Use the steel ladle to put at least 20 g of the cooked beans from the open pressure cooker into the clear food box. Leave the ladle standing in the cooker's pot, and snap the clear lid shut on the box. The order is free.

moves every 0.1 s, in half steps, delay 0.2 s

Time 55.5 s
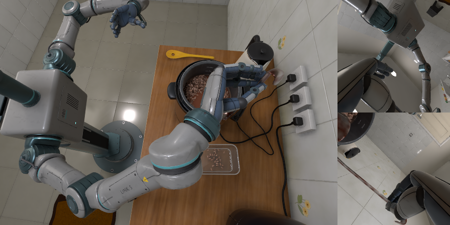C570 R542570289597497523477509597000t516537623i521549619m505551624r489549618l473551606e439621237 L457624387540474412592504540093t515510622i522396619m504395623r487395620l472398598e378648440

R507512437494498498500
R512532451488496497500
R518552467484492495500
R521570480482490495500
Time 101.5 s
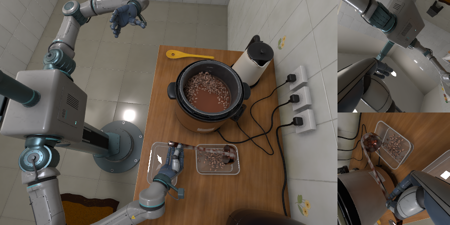C570 R507657275522499598532594494000t519540622i520556621m507548623r488545618l473551606e410652198 L457624387540474412592505540093t515510622i522396619m504395623r487395620l472398598e378648440

R517442517508508531500m501493496e548486527
R519446515508508531500t492532480i499473486e544490529
R523448512510512531500e540482529
R529452512514516527500i499473487m502490495
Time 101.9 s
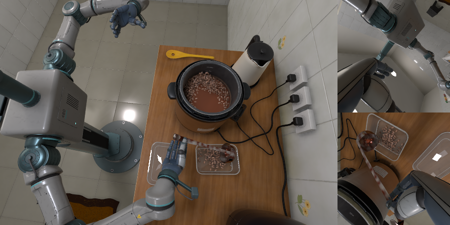C570 R510645278528499596506600499000t517541622i520556621m504550624r488545618l473551606e420649204 L457624387540474412592505540093t515510622i522396619m504395623r487395620l472398598e378648440

R533458510514518525500i499474488m502490495
R537460507516520525500t493532480i499473487m501492496
R539458507516522525500m497499499
R539462507516524523500
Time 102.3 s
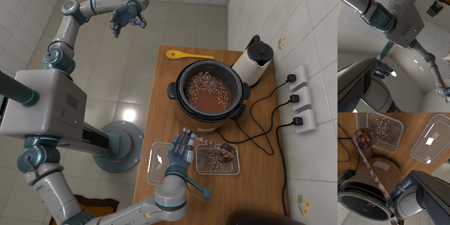C570 R516636280538498593487599508000t517541622i521555621m508550624r488545618l473551606e426645209 L457624387539474412592504540093t515510622i522396619m504395623r487395620l472398598e378647440

R539462507516524523500i499474487m498495498
R538460505516522523500m500491495
R538460503516522523500m501488494r501498499
R538460499518524523500
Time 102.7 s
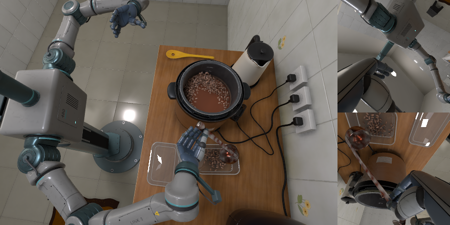C570 R527626281555496583469592525000t515541622i520555621m504552624r488547618l473551606e434640218 L457624387540474412592504540093t515510622i522396619m504395623r487395620l472398598e378647440

R536460493520524521500m499491496
R533460486521524518500m496497499
R531460480521524516500m497496498
R528460476523524514500m500490495
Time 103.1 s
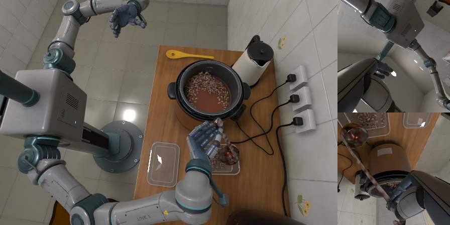C570 R536618280570497572459580544000t515540622i520554621m506551624r489546618l473551606e438635225 L457624387540474412592505540093t515510622i522396619m504395623r487395620l472398598e378647440

R528458476523524514500m501488494
R528458474523524514500
R530458476525524514500m499492496
R526456478523524514500m496497498
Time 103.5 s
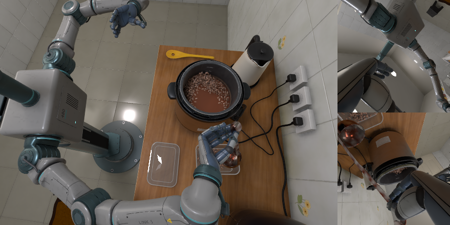C570 R543609275582495557459565564000t515540622i520554621m508551624r489547618l473551606e439632229 L457624387540474412592504540093t515510622i522396619m504395623r487395620l472398598e378647440

R523452482523522512500
R511442489523520510500i499477488m499491495r500495498
R498430500523520510500m500488494
R485422511521518509500
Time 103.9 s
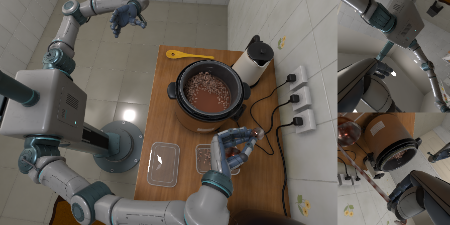C570 R549599270591496542465548580000t514540622i520553620m505552624r488549619l473551606e440627233 L457624387540474412592505540093t515510622i522396619m504395623r487395620l472398598e378647440

R477412520521514507500t497533481m499490496
R474416524520512505500
R474422532518512505500
R479440544518508505500m501488493r501496498
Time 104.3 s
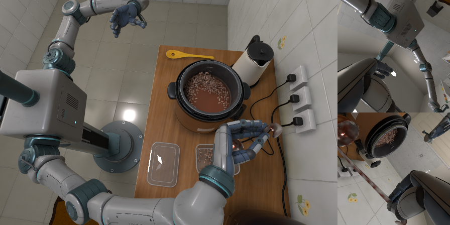C570 R545581272595497530472532591000t513539622i520552620m505551624r487548619l473551606e438621234 L457624387539474412592504540093t515510622i522396619m504395623r487395620l472398598e378647440

R484460561516504503500
R491484575514500503500
R496500587514496503500
R499512590512494503500m501488494r502494497
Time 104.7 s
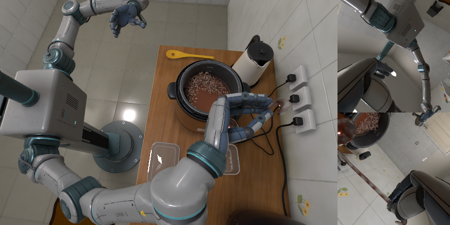C570 R541570283597497525476519595000t513539622i520551620m504551624r487549619l473551606e439619237 L456624387539474412592504540093t515510622i522396619m504395623r487395620l472398598e378647440

R497514592512492501500
R498520580512494501500
R498526560512496503500t498535480m499492496
R500538532512496503500i499479489m498493497
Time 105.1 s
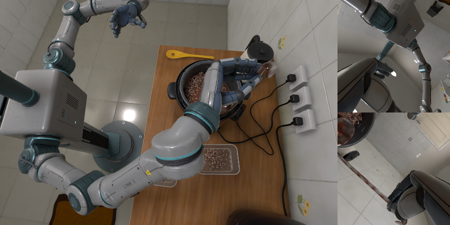C570 R540572303596497529471509595000t513538623i520551620m506551624r488549619l473551606e442623241 L457624387539474412592505540093t515510622i522396619m504395623r487395620l472398598e378647440

R502550506512496503500
R507556487512498503500m499490495r501493497
R509560479514500503500m501488494
R506562477514500505500t499535480m501487493
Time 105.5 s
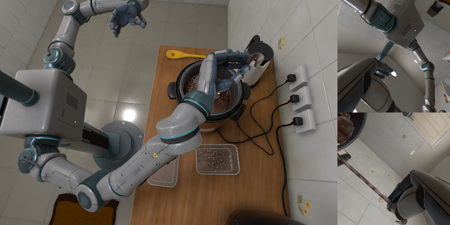C570 R541582309595497531469500595000t513538623i521551620m504552624r488549619l473551606e444632237 L457624387539474412592505540093t515510622i522396619m504395623r487395620l472398598e378647440

R506562477512500505500
R507554479510500503500i499481490m496497499
R505544484510498501500
R503526492t500536479m497495497
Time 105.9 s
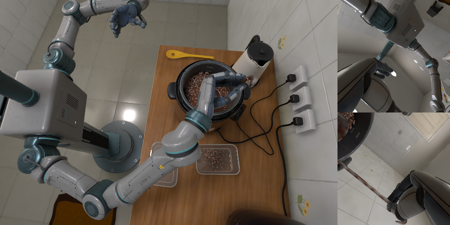C570 R542595304595497530470489595000t513537623i521549619m508551624r487549619l473551606e442643231 L457624387540475412592504540093t515510622i522396619m504395623r487395620l472398598e378647440

R502512498502500502500m500489494e495500492
Rt501536480m501488493e498494496
hold
Rm499492496
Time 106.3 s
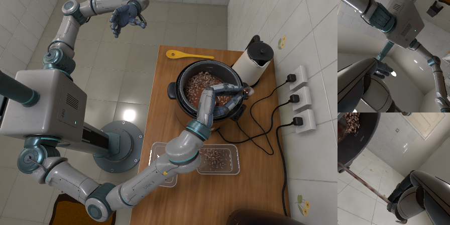C570 R543600302595497530470486594000t512538623i520550619m505551624r487550620l473551606e442646229 L457624387540475412592505540093t515510622i522396619m504395623r487395620l472398598e378647440

R502504498502500500500m496497499
R502512494506500502500
R503522492512500503500m499492496 L500500500
R503528492514500505500m501488494
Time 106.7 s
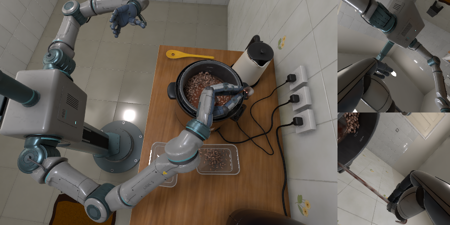C570 R543601302595496530470485594000t512538623i520550619m505552624r487550620l473551606e442647229 L457624387540474412592505540093t515510622i522396619m504395623r487395620l472398598e378647440

R505532490514500505500
R505530490516500505500m500490495e491526489
R505532490516500505500m497495498e491524489
R505530490514500505500e491526493
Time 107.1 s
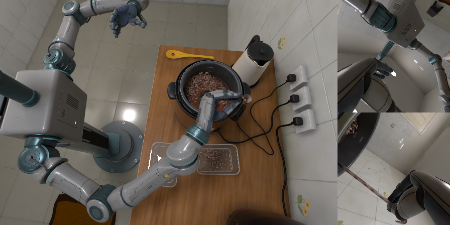C570 R544607300595497530470474592000t513537623i520549619m508551624r487550620l473551606e440654227 L457624387540475412592505540093t515510622i522396619m504395623r487395620l472398598e378648440

R503528492514500503500t502536479m500490495r503491496e494524494
R503524492512500503500i499482491m501488494e494520494
R502514494508500501500e496512496
Rm502487493r502490495e498504498
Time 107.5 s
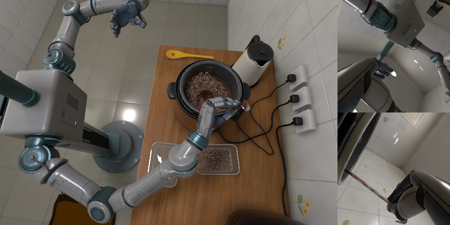C570 R545614298596497529472463589000t512537623i520549619m503551624r487550620l473551606e439659225 L457624387540474412592504540093t515510622i522396619m504395623r487395620l472398598e378648440

R500500500t503537479i499483491m504485492r501491495
Rm503487493
Rm500492496
Rm501490494
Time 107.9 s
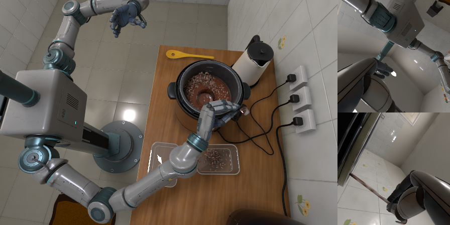C570 R545615297596496529472461588000t513537623i521548619m505550624r488549619l473551606e439659225 L457624387539474412592504540093t515510622i522396619m504395623r487395620l472398598e378647440

hold
hold
Rt502535481i499485492r502493497
Rt500517494i500493497m501495498r501497499
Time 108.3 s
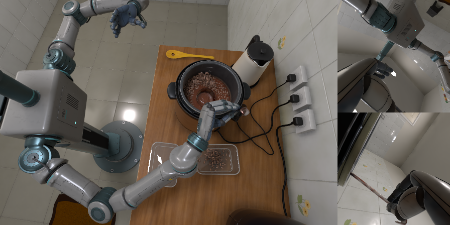C570 R545615297596496529472461588000t513537623i520549619m503550623r487548619l473551606e439659225 L457624387540474412592505540093t515510622i522396619m504395623r487395620l472398598e378647440

Rt500499500i500501500m500501500r500501500
Rt500497500i500502501m500503500r499503500l499503500
Rt500496499i500504501m500505500r499504500l499504500
Rt501491498i500514503m499515499r499516501l498512502
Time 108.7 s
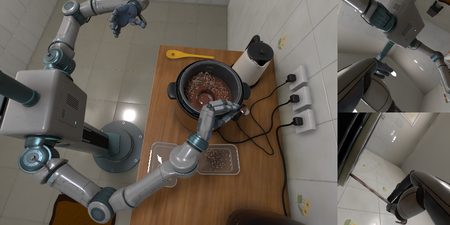C570 R545615297596496529472461588001t513534624i521549619m503551624r488550619l473551606e439659225 L457624387540474412592505540093t515510622i522396619m504395623r487395620l472398598e378647440

Rt502482498i500522503m501521500r499528501l498521502
Rt502487499i500520502m501516499r500522501l500521501
Rt501493500i500513501m502511500r501510499l502513500
Rm501505499r501501499l502506499
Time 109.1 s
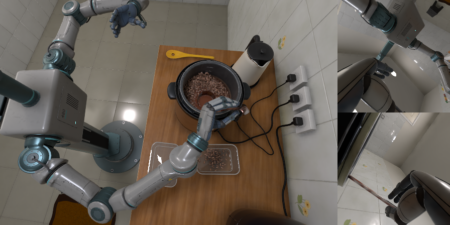C570 R545615297596496529472461588029t514523622i521566623m502568624r486570621l470567608e439659225 L457624387540474412592504540093t515510622i522396619m504395623r487395620l472398598e378647440

Rt500501500i500502500r501500499
hold
hold
hold
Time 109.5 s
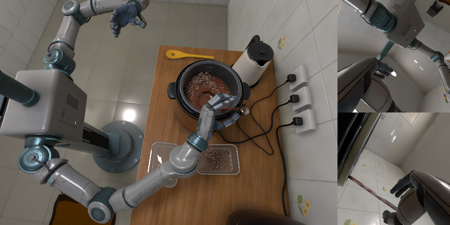C570 R545615297596496529472461588040t515519622i521574623m504575623r487575619l472577607e439659225 L457624387540474412592504540093t515510622i522396619m504395623r487395620l472398598e378647440

hold
hold
hold
hold
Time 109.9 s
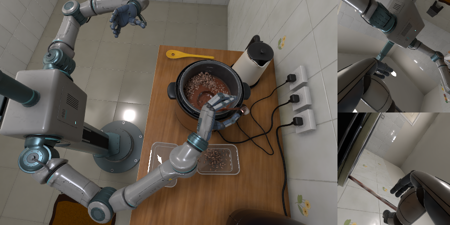C570 R545615297596496529472461588040t515520622i521575623m504575622r488576619l472577607e439659225 L457624387540474412592504540093t515510622i522396619m504395623r487395620l472398598e378647440

hold
hold
hold
R482502495
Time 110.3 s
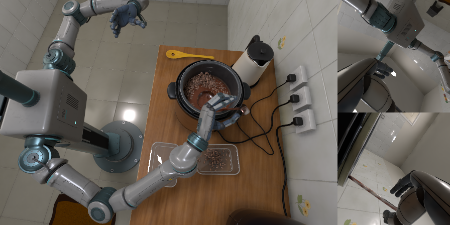C570 R545615297596496529472461588040t515520622i521575623m504575622r488576619l472577607e439659225 L457624387540474412592504540093t515510622i522396619m504395623r487395620l472398598e378647440

R463502491
R447502484
R436502481t500495500i500506500m500505500r500505500l500506499
R436506479496496502500t500483500i500518499m500517500r500517500l500514496
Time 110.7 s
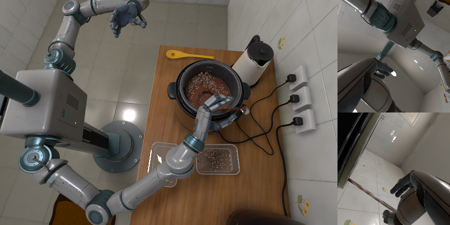C570 R541615296596496529472461588040t515520622i521575623m504575622r488576619l472577607e436660222 L457624387540474412592505540093t515510622i522396619m504395623r487395620l472398598e378647440

R442510478492494505500t501475501i500528496m500527501r500528500l499523491
R452520477487490509500t501478500m500524500r500522501l500519492
R458528475481484511500t500484500r500512500
R464532475475480514500t500492499r500504499l500504498
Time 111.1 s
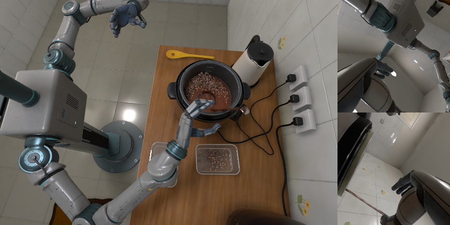C570 R527617291595500532470464588079t515501623i521596621m504595624r487596620l472594602e424658208 L457624387539474412592504540093t515510622i522396619m504395623r487395620l472398598e378647440

R470536474473480516500r500503499e479476482
R472536474473478516500e483472485
R472536474473478516500e489476491
R472536474473478516500e496484496
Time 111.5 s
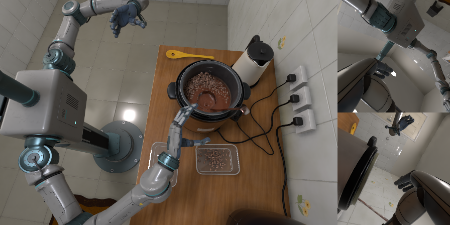C570 R519625286589516543461477589093t515490622i521603619m504605623r487605620l472601599e419654204 L457624387540474412592504540093t515510622i522396619m504395623r487395620l472398598e378648440

R472536474471478516500
R472538474471478516500
R472536476471480516500
R472538476471480516500
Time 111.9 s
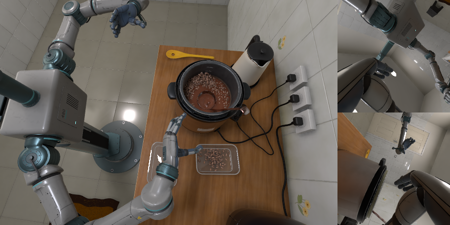C570 R512633280578535552448490585093t515490622i521603619m504605623r487606619l472601599e419650203 L457624387540474412592504540093t515510622i522396619m504395623r487395620l472398598e378647440

R472538478471478518500
R474538478473478518500
R474540480471480516500
R477542482471480516500
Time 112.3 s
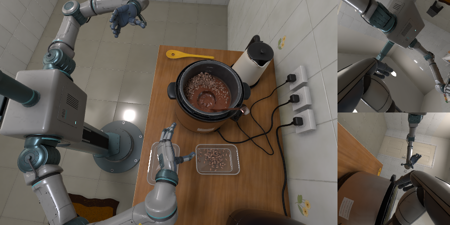C570 R505642275564554554435500576093t515490622i521603619m504605623r487606619l472601599e420647205 L457624387540474412592504540093t515510622i522396619m504395623r487395620l472398598e378647440

R479546484471478516500
R483552485471478516500
R487556487471480516500
R487558489471480516500
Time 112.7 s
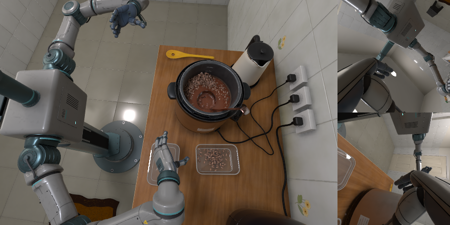C570 R499653271549572550424507564093t515490622i521603619m504605623r487606619l472601599e424644207 L457624387540474412592504540093t515510622i522396619m504395623r487395620l472398598e378647440

R487558489471478516500
R489560491471478516500
R489562491471480516500
R489560491471480514500
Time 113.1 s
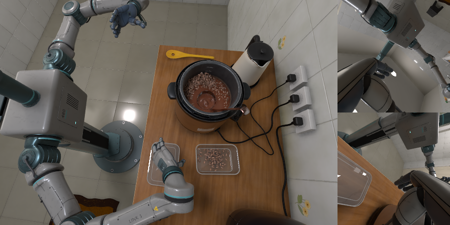C570 R495666267532586540413509549093t515490622i521603619m504605623r487606619l472601599e428641212 L457624387540474412592504540093t515510622i522396619m504395623r487395620l472398598e378647440

R489560491471478514500
R487562491473480516500
R487562491473480516500
R487562491471478516500
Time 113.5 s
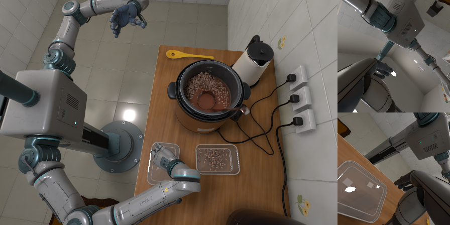C570 R492680265517595525406508532093t515490622i521603619m504605623r487606619l472601599e433639217 L457624387540474412592504540093t515510622i522396619m504395623r487395620l472398598e378647440

R489558491473480514500
R489550493477484512500
R492540495481486509500
R496522496
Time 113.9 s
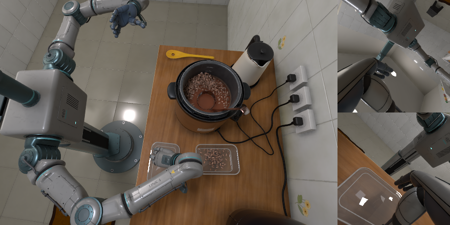C570 R490692262505599509402503518093t515490622i521603619m504605623r487606619l472601599e437638223 L457624387540474412592505540093t515510622i522396619m504395623r487395620l472398598e378647440

R498508500496498502500
hold
R500500500
hold
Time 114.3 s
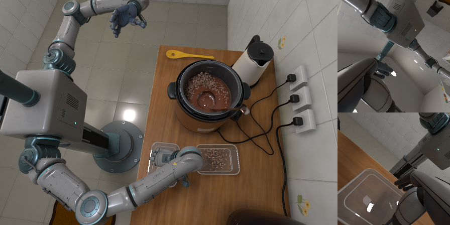C570 R488697261500600500401500512093t515490622i521603619m504605623r487606619l472601599e439638226 L457624387539474412592504540093t515510622i522396619m504395623r487395620l472398598e378647440

hold
hold
Rt500499500i500502499m500501500
Rt500492499i500510496m500506498r500502499l500501500
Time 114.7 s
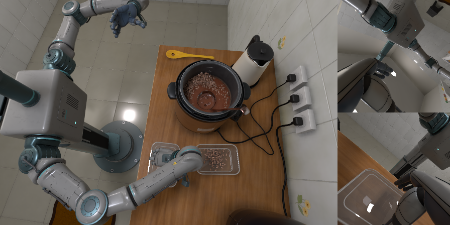C570 R488697261500600500401500512093t515490622i521603619m504605623r487606619l472601599e439638226 L457624387540474412592504540093t515510622i522396619m504395623r487395620l472398598e378647440

Rt499483494i500518489m500515492r500506497l499505496
Rt500478487i500522484m500521485r500518489l498513490
Rt501481485i500517485m500521483r500525482l497519483
Rt500488488i500510489m500512488r500519484l497517482
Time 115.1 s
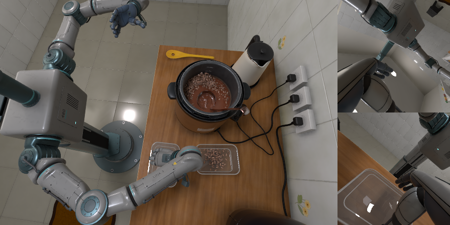C570 R488697261500600500401500512093t515482621i521612615m504611621r487608618l471602598e439638226 L457624387540474412592504540093t515510622i522396619m504395623r487395620l472398598e378647440

Ri500505494m500507493
Rt499498497r500503496l500504494
Rl500502497
R500506500r500501499
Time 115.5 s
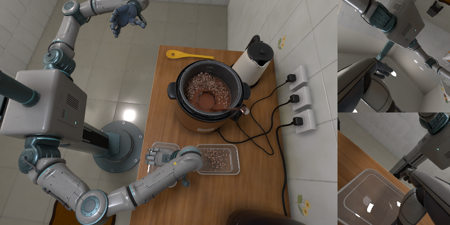C570 R488697261500600500401500512093t515463606i521630600m504631604r487631601l468623578e439638226 L457624387540474412592504540093t515510622i522396619m504395623r487395620l472398598e378647440

R498516500
R496526498500500498500
R494534498
R494536498
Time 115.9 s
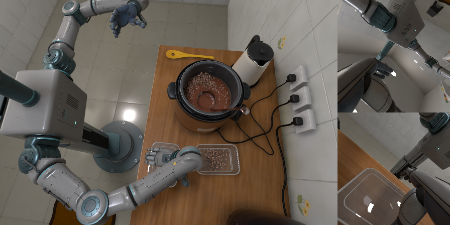C570 R488700261500600500401500512093t515463605i521631599m504632603r487632599l468624576e439640226 L457624387540474412592504540093t515510622i522396619m504395623r487395620l472398598e378647440

R498530500e500526496
R500526500e498522496
R500520500
R500512500
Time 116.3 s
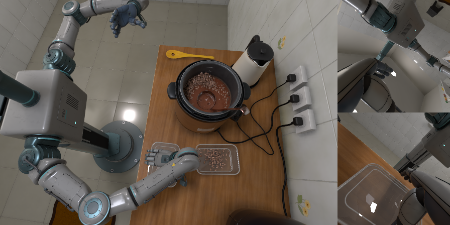C570 R487707261501600500401501512093t515463605i521631599m504632603r487632599l468624576e439645225 L457624387540475412592505540093t515510622i522396619m504395623r487395620l472398598e378648440

hold
hold
hold
Rt500505503i500494506m500495505r500495505l501496505
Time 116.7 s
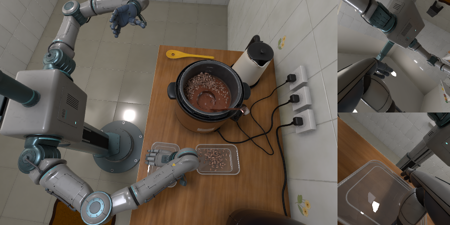C570 R487709261501600500401501512093t515463605i521631599m504632603r487632599l468624576e439646225 L457624387539474412592504540093t515510622i522396619m504395623r487395620l472398598e378648440

hold
Ri500493506r500495505
Rt500505503m500496503r500496503
Rt500505504i500494503m500499500r500493505l502495506
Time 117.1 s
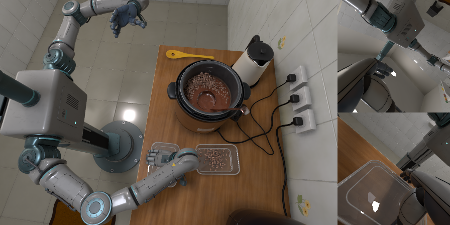C570 R487709261501600500401501512093t515465606i521626604m504628607r487628604l469621581e439645225 L457624387539474412592504540093t515510622i522396619m504395623r487395620l472398598e378648440

Rr500494505
Rt500506504i500494503m500499500r500499501l502495506
Rr500498501
Ri500495503r500496502
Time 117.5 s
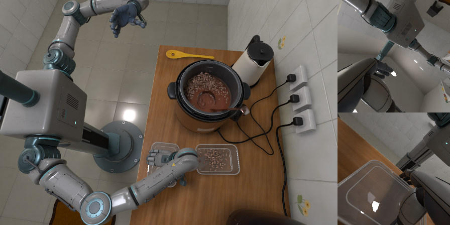C570 R487709261501600500401501512093t515465606i521624605m504626608r487625607l471616586e439645225 L456624387539474412592504540093t515510622i522396619m504395623r487395620l472398598e378648440

Rr500497502
Rr500498501
hold
hold
